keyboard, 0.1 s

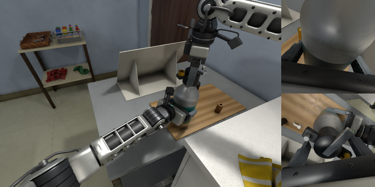R 182 258 407, 0 100 0, -40 0 -92, 85. L 184 412 410, 70 34 63, 67 0 -74, 93. Base. Head -15 40. Camera 1311, 0 64 77, 100 0 0

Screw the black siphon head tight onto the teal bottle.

R> r7 L> x10
